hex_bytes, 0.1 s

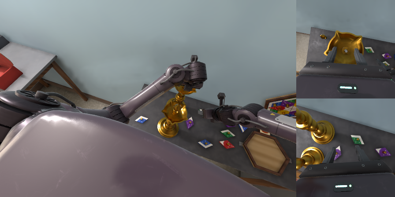R 330 672 281, -2 89 45, 100 0 3, 60. L 195 549 381, 10 92 38, 97 0 -25, 54. Base. Camera 816, 0 88 48, 100 0 0

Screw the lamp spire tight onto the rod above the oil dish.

8008008008008008007388097D6754800800800826800800800
